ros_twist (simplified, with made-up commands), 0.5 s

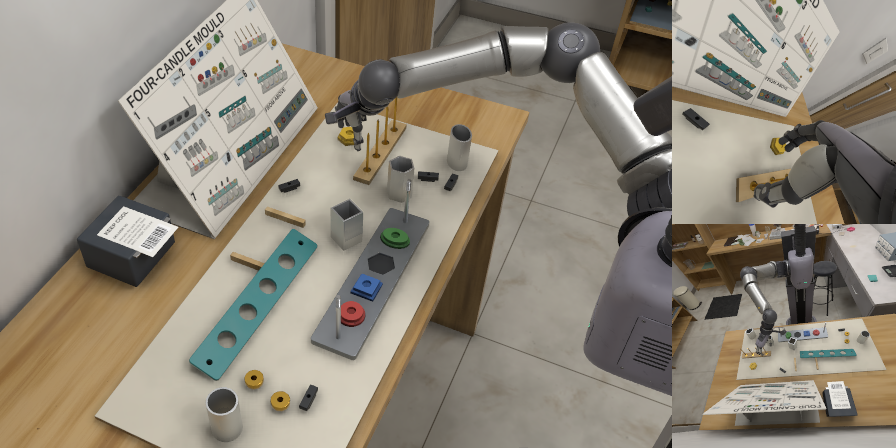R 622 -257 123, -1 1 -100, 70 -71 -1, 57, tips 12 4 104, 20 74 105, 5 74 105, -9 34 55. Base. Camera 162 777 1063, 30 -63 -72, -90 -43 0

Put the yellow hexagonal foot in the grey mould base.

twist: {linear: {x: 0.076, y: -0.166, z: -0.112}, angular: {x: 0.01, y: 0.00, z: -0.24}}
gripper: {position: 0.058}
thumb: {thumb_x: 0.000, thumb_y: 0.000, thumb_z: 0.000}
index: {index_x: 0.000, index_y: 0.000, index_z: 0.000}
middle: {middle_x: 0.000, middle_y: 0.000, middle_z: 0.000}
ring: {ring_x: 0.000, ring_y: 0.000, ring_z: 0.000}
cmd_vel: {linear: {x: 0.000, y: 0.000}, angular: {z: 0.000}}
